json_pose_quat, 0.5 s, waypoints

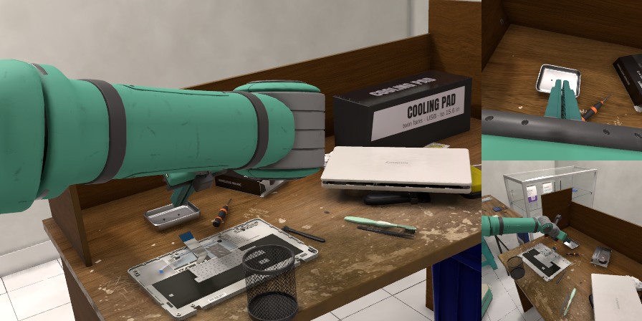R 879 133 809, 46 52 -72, 74 -67 -1, 4. Camera -182 -339 1323, 89 28 -36, 26 -96 -9
{"arm": {"position": [0.879, 0.133, 0.809], "rotation": [0.154, -0.848, -0.375, -0.341], "gripper": 0.004}}

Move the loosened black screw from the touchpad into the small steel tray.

{"arm": {"position": [0.890, 0.152, 0.793], "rotation": [0.147, -0.855, -0.360, -0.344], "gripper": 0.005}}
